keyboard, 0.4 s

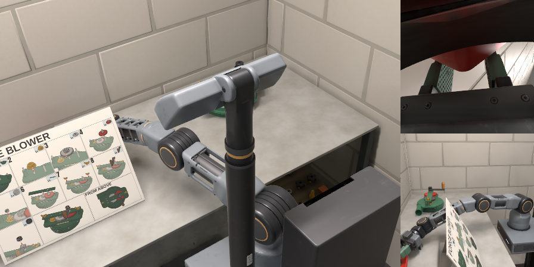R -540 959 1228, -97 24 7, -7 0 -100, 45. Base. Camera 1015, -4 62 78, 100 7 0

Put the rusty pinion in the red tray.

> d1 r12
